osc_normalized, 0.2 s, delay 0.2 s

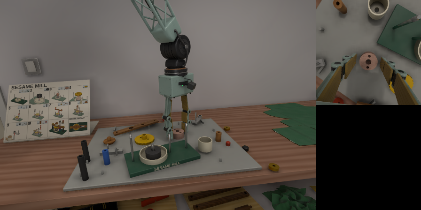R 535 -678 44, 1 0 -100, -53 85 -1, 77. Base. Camera -128 -547 372, 95 -7 -30, -10 -99 -6

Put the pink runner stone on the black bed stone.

[0.000, 0.000, 0.000, 0.000, 0.000, 0.000, 0.43, 0.000, 0.000, 0.000]
